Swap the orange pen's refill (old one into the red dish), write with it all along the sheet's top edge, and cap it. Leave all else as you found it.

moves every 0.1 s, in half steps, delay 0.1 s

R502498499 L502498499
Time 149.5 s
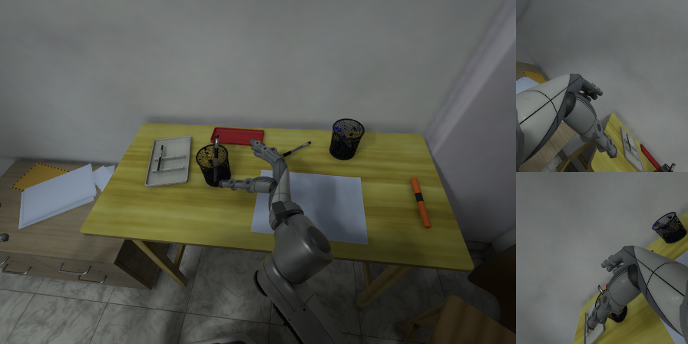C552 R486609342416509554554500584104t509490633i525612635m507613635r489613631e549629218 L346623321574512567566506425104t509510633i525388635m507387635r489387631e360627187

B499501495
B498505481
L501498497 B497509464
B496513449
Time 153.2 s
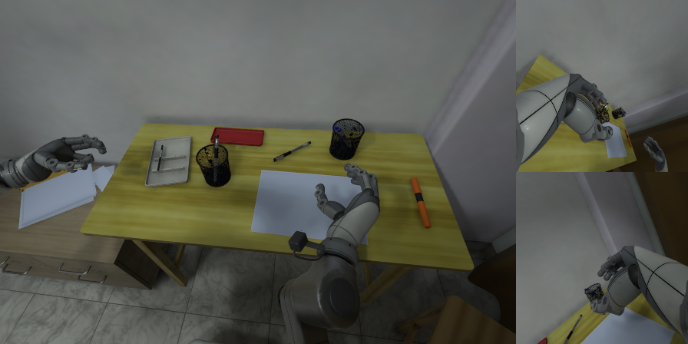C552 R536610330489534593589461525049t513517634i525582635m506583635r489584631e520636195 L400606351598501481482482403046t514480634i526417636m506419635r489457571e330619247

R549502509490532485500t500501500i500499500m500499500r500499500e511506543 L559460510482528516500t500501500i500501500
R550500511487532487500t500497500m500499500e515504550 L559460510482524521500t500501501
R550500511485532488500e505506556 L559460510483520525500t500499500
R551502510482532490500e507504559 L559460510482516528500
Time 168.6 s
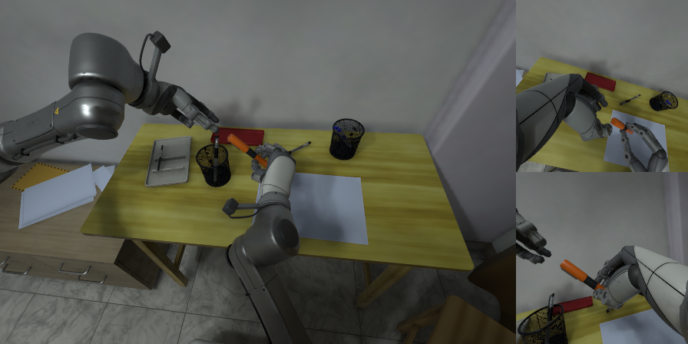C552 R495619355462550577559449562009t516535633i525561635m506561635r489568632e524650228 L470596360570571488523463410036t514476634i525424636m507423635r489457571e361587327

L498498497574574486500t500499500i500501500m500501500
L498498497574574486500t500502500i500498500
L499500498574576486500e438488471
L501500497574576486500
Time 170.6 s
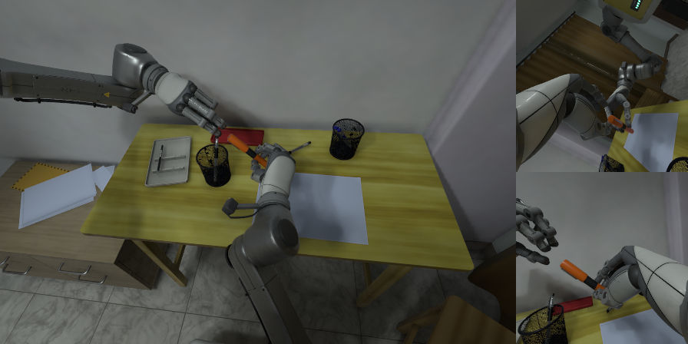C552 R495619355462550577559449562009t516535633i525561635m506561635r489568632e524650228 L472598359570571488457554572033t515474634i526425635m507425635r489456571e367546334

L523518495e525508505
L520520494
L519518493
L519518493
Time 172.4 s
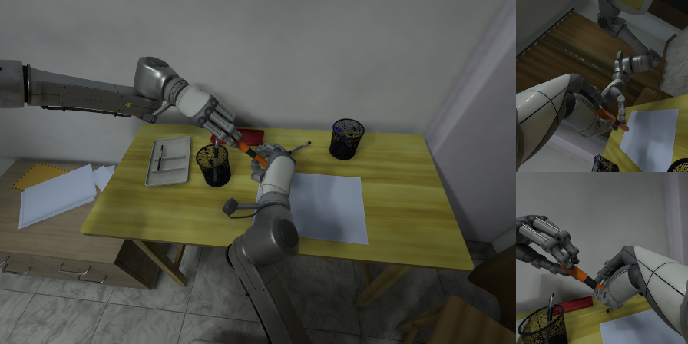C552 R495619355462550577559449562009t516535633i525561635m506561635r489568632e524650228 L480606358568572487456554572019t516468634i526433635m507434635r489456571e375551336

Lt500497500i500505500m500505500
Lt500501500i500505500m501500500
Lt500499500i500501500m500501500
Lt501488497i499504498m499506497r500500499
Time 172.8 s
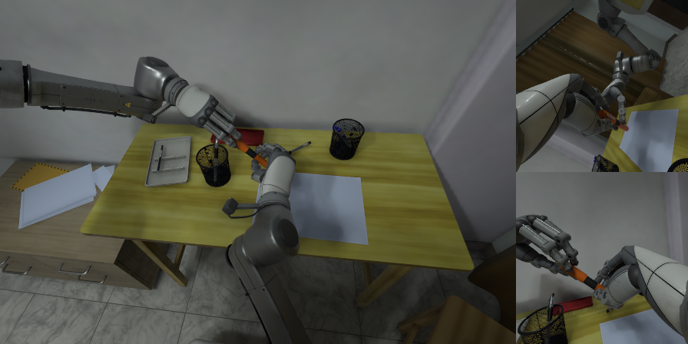C552 R495619355462550577559449562009t516535633i525561635m506561635r489568632e524650228 L480606358568572487456554572013t516467634i526438636m507438636r489456571e374551336

Lt502478493i498508496m499510495r500500497
L498496497t502481494
L494494499t502480493i498510496m500510495r500500497
L490488499t502481493r500500497
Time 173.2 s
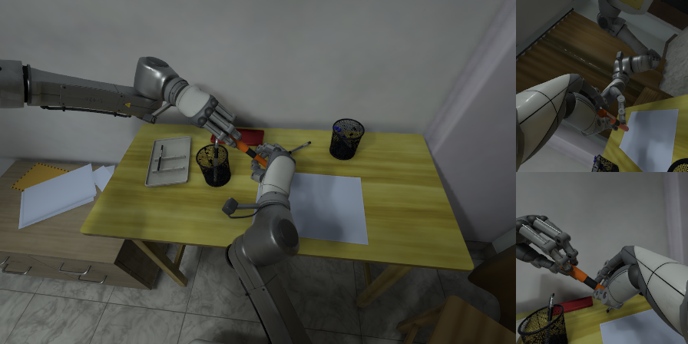C552 R495619355462550577559449562009t516535633i525561635m506561635r489568632e524650228 L480606358568572487456554572010t516464634i526438635m506439635r489456569e374550336

L488486500t502478492i498511496m499511495r500500497
L488486500t502475490i497513495m499513494r500500497
L492492498t502476490r500499497
L496494498t502476491r500499497
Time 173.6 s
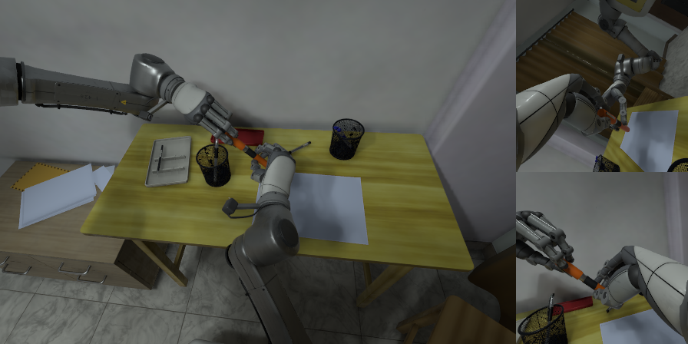C552 R495619355462550577559449562009t516536633i525561635m506561635r489568632e524650228 L478604358568572487456554572009t516463633i526438635m506439635r489456565e373549336

Lt502476490i497514494m499513493r500499497
Lt502475490
Lt502474490i497515494r500499498
L499498498t502475490i497514494
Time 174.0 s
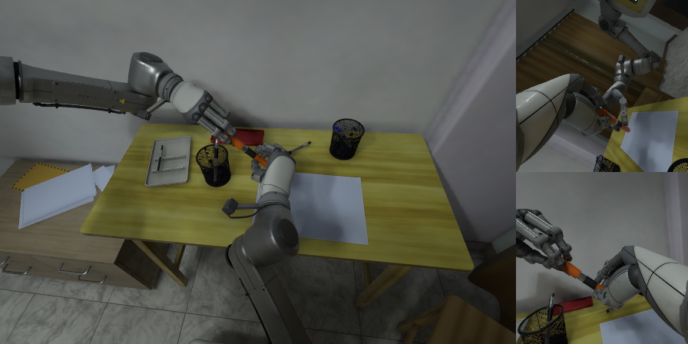C552 R495619355462550577559449562009t516536633i525561635m506561635r489568632e524650228 L478603358568572487456554572008t516463633i526438635m506439635r489455561e372549336

L494492499t501478491i497513495m500511494r500499499
L487484499t501480493i497512496m500511495
L479476501t501481493i497511496m500510495
L473470503t501482493
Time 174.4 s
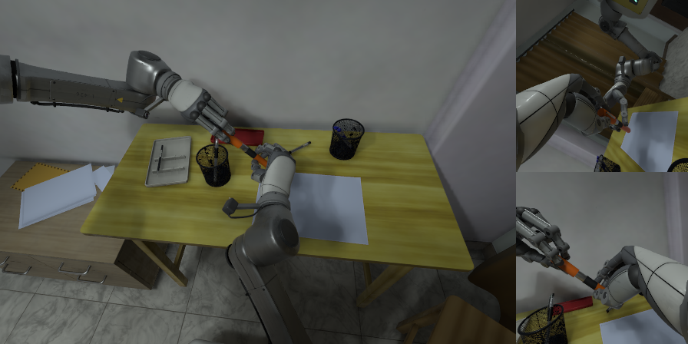C552 R495619355462550577559449562009t516536633i525561635m506561635r489568632e524650228 L477602359568572487456554572008t516463633i526438635m507439635r489454560e371548335

L469468503t501482494
L471468502t501483494m499509496
L477474501t500483494i498511496
L484480501498498501500t500483494i498510496
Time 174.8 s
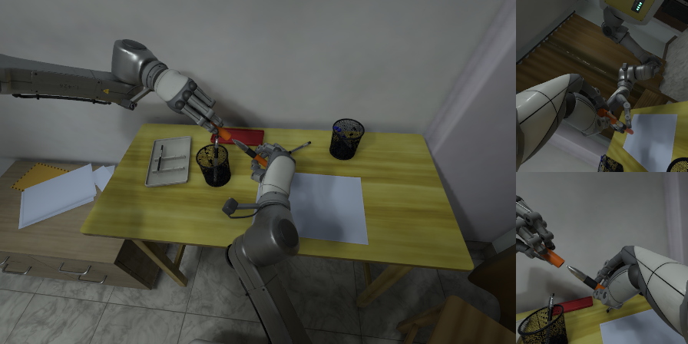C552 R495619355462550578559449562009t516536633i525561635m506561635r489568632e524650228 L470596360568572487456554572009t516464633i526438635m507439635r489453560e366544334

L491488501485484503500t500483494
L499496498470468505500t500483495m500508496e466498488
L500500496450448508500t500484494
L500498496435432511500t500483494
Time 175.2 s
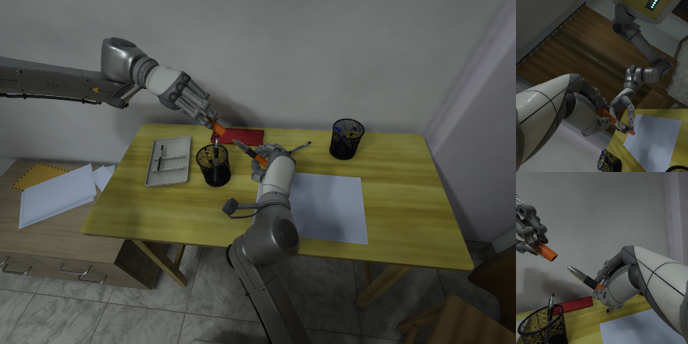C552 R495619355462550577559449562009t516536633i525561635m506561635r489568632e524650228 L468593360568572487447560560009t516464633i526438635m506439635r489453560e361542332

L499496498429424512500t500483494
L499496498429422512500t500483494
L501498497435430511500t500483494
L503502493441438512500t500483494
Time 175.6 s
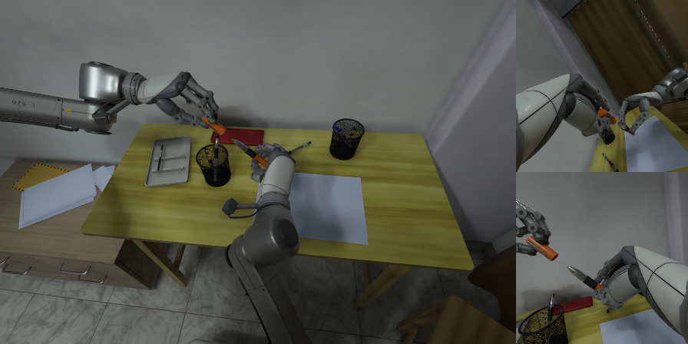C552 R495619355462550577559449562009t516536633i525561635m506561635r489568632e525650228 L469593360568572487427568492009t516464633i526438635m506439635r489453560e345546326

L502502492442438513500t500483494e462666463
L497500495437430512500t500483494e489676464
L495496503432422513500t500483494
L499496503429420512500t500484494
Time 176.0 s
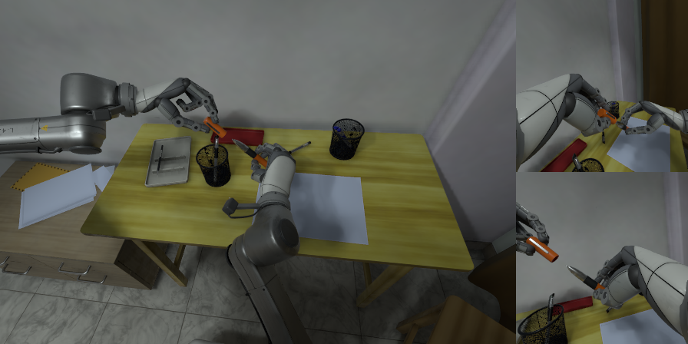C552 R495619355462550577559449562009t516536633i525561635m506561635r489568632e525650228 L469594359567573486439543433009t516464633i526438635m506439635r489453560e337573319

L503496501429420512500t500484494
L502496499430422514500t500483494
L502496499429422515500t500483495e572468546
L502498499429422515500t499483495
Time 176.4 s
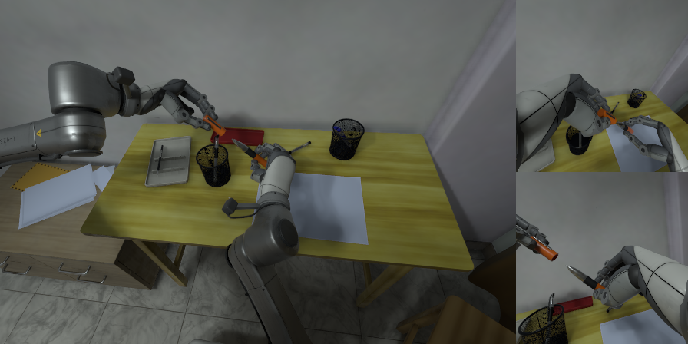C552 R495619355462550577559449562009t516536633i525561635m506561635r489568632e524650228 L468593360569571487488493401009t516464633i526438635m506439635r489453560e347582322

L503498498436430515500t499483495
L502496496449446514500t499483494
L501496497466466510500t499483494
L501496497484484505500t499483494
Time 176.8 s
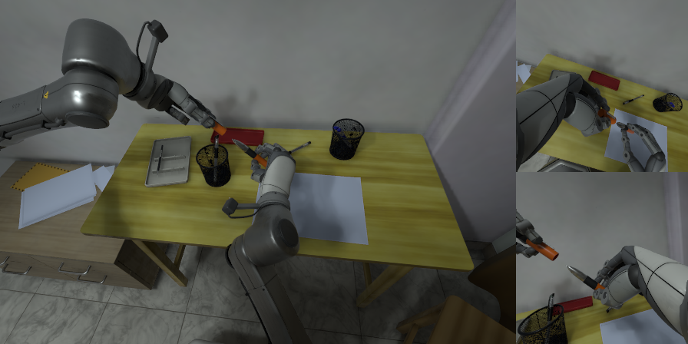C552 R495619355462550578559449562009t516536633i525561635m506561635r489568632e524650228 L469593360569572488537451421009t516464634i526438635m506439635r489453560e361575330

Lt499483494
Lt499483494
Lt499483494
Lt499483494
Lt499483494
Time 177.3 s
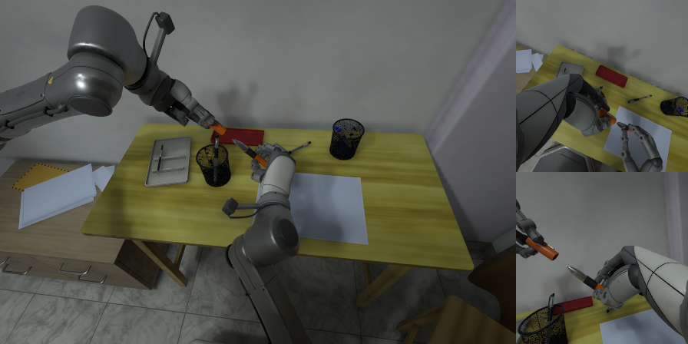C552 R495619355462550577559449562009t516536633i525561635m506561635r489568632e524650228 L469593360568572488544446428009t516464633i526438635m506439635r489453560e364574331

L499500498t499484495
L494502499503504501500t499484495m500507497
L486506497506512501500t499484495i498509497
L476512496508520505500t499484495
L468516494512526507500t499484495e461498487
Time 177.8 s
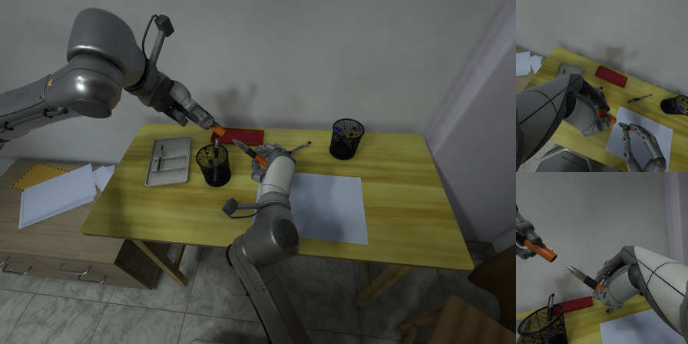C552 R495619355462550577559449562009t516536633i525561635m506561635r489568632e524650228 L467594360567573486541448425009t516464634i526438635m507439635r489453560e362574331

L462520493514530507500t499484495e450502482
L458522494516532506500t499484495e448504479
L458524494516534506500t498484495
L458524494515534509500t498484495
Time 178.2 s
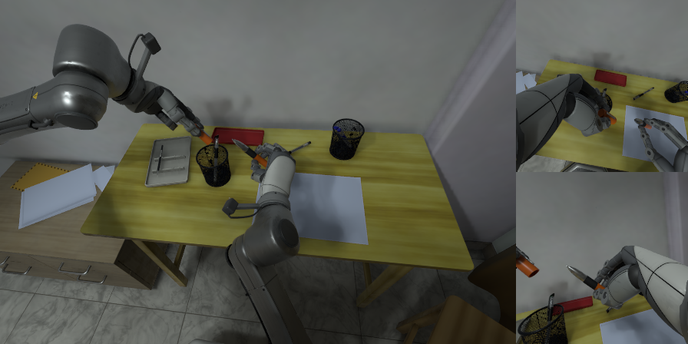C552 R495619355462550577559449562009t516536633i525561635m506561635r489568632e524650228 L459599359559578480526458413009t516464634i526438635m507439635r489453560e353574327

L461524494515534509500t498484495
L460524493514534507500t498484495
L461522492514534507500t498484495
L461522492516534506500t498484495
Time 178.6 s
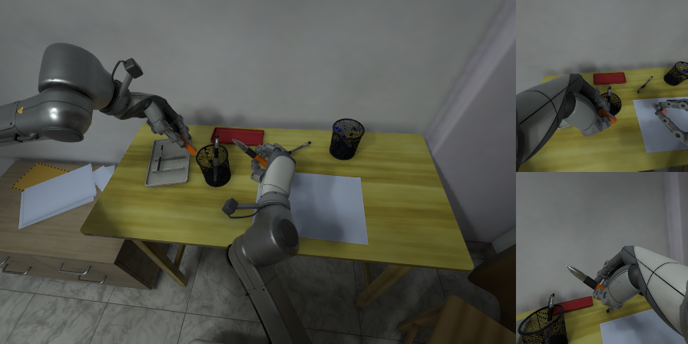C552 R495619355462550577559449562009t516536633i525561635m506561635r489568632e524650228 L450604358548584475505469405009t516464634i526438635m507439635r489453560e342575322

L460524493516534506500t498484495
L460524493515534509500t498484495
L460524493515534509500t498484495
L461524492514534507500t498484495
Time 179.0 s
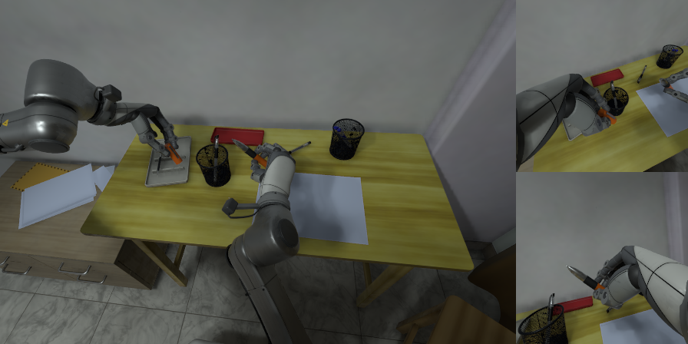C552 R495619355462550577559449562009t516536633i525561635m506561635r489568632e524650228 L441610357537589475481480404009t516464634i526438635m507439635r489453560e333575316

L460524490514534507500t498484495
L460524490517534508500t498484495
L461522492517534508500t498484495
L461524492514534507500t498484495
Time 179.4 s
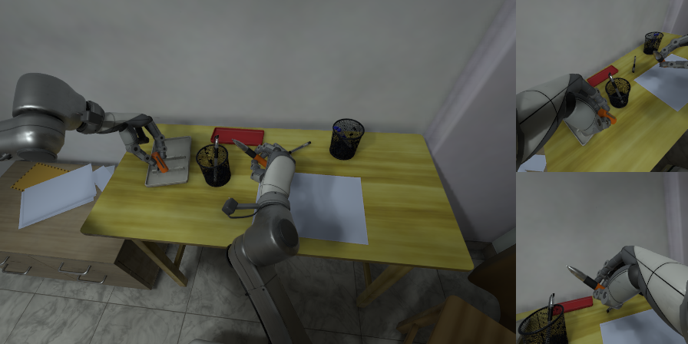C552 R495619355462550577559449562009t516536633i525561635m506561635r489568632e524650228 L432616355525594478458490410009t516464634i526438635m507439635r489453560e325573310

L460524490514534507500t498484495
L460524490515534509500t498484495
L460522490515534509500t498484495
L460524490514534507500t498484495
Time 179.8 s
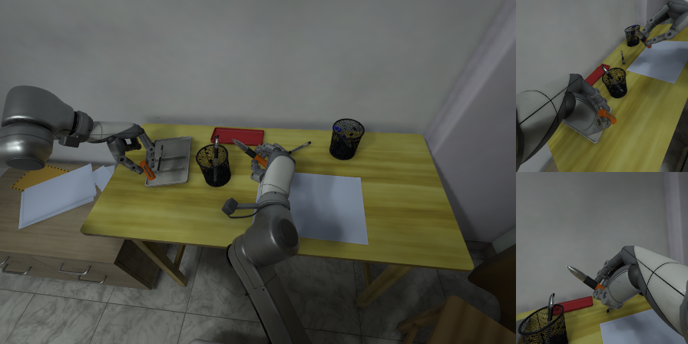C552 R495619355462550577559449562009t516536633i525561635m506561635r489568632e524650228 L422622354514598484437496423009t516464634i526438635m507439635r489453560e319571304

L460524490514536507500t498484495e477474479
L460524490514534507500t498484495
L463526491514532507500t498484495m500507497
L467530490514528507500t498484495
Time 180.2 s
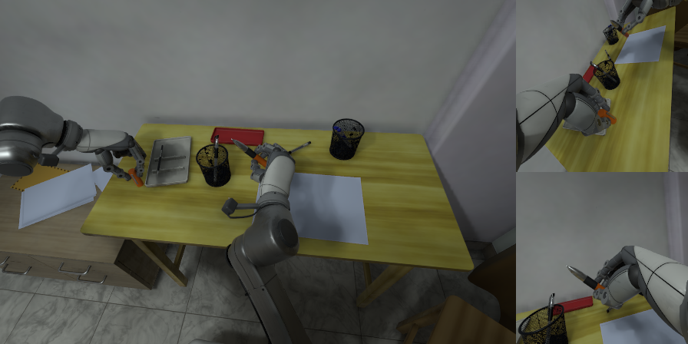C552 R495619355462550577559449562009t516536633i525561635m506561635r489568632e525650228 L413627352505600492419500441009t516464634i526438635m507439635r489453560e314566299

L474534493510522505500t498484495
L485540495507514503500t498484494
L493548497502506503500t498484494
L499548498501502502500t498485495
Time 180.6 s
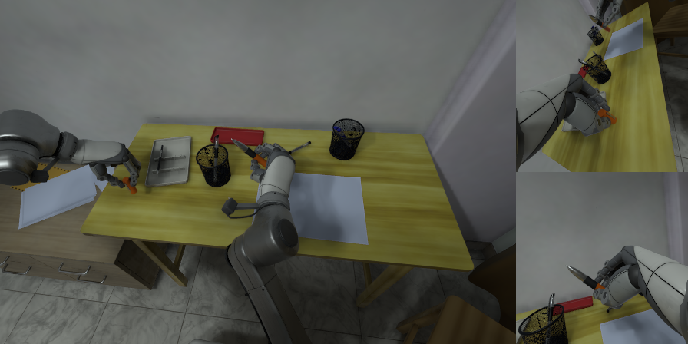C552 R495619355462550577559449562009t516536633i525561635m506561635r489568632e525650228 L407635352501600499410501455009t516464634i526438635m507439635r489453560e311566296

L501544497t498485495
L501536497t498485495
L502524496t498485495
L501512497t498485495
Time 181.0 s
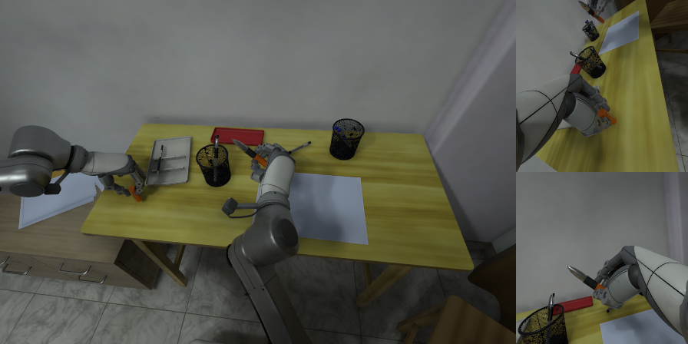C552 R495619355462550577559449562009t516536633i525561635m506561635r489568632e525650228 L407645352500600500410500456009t516464634i526438635m507439635r489453560e312572296

L502502499t498485495
Lt498485495
Lt498485495
Lt498485495
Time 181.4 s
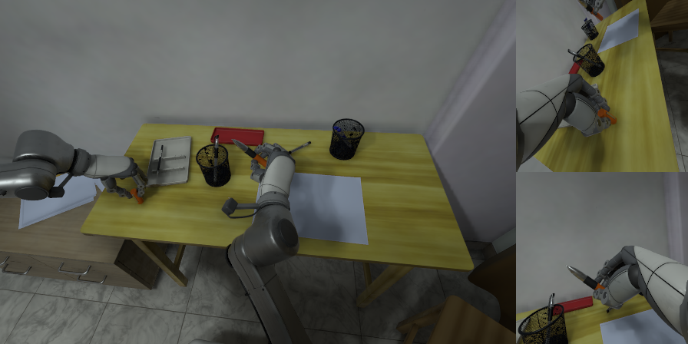C552 R495619355462550577559449562009t516536633i525561635m506561635r489568632e525650228 L407647352500600500410500456009t516464634i526438635m507439635r489453560e312574296

Lt498485495
Lt498485495
Lt498485495
L503496498t498485495
Lt498485495
Lt498485495
Lt498485495
Lt498485495
L501502497t498485495
L501506497t498485495
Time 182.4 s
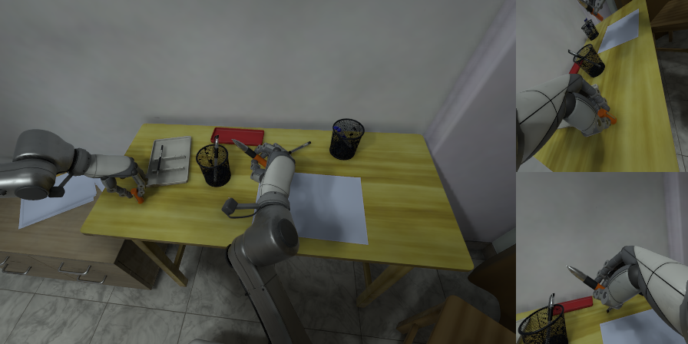C552 R495619355462550577559449562009t516536633i525561635m506561635r489568632e524650228 L407647352500600500410500456009t516464634i526438635m507439635r489453560e313574296

L502508499t498485495
L502508499t498485495
L501506497t498485495
L501508497t498485495
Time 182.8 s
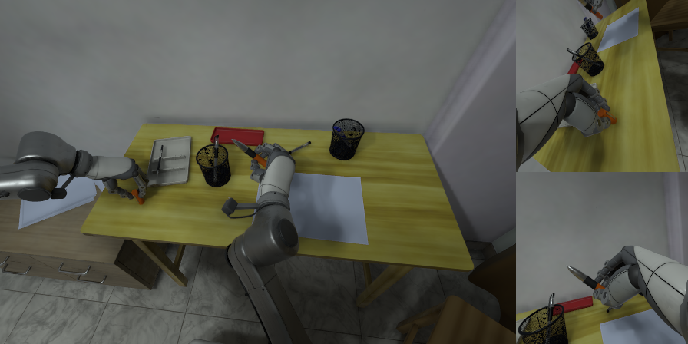C552 R495619355462550577559449562009t516536633i525561635m506561635r489568632e525650228 L407648352500600500410500456009t516464634i526438635m507439635r489453560e313575296

L502498499t498485495
L501496497t498485495
Lt498485495
Lt498485495
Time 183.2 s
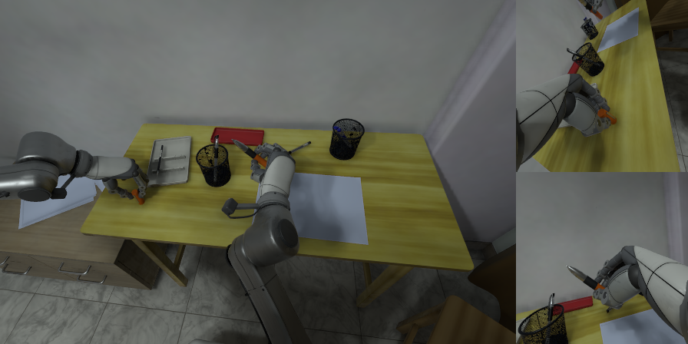C552 R495619355462550577559449562009t516536633i525561635m506561635r489568632e524650228 L407648352500600500410500456009t516464634i526438635m507439635r489453560e313575296

Lt498485495
Lt498485495
Lt498485495i498508497
Lt499493498i499504499m500503499
Lt500501500i501500500m500500501
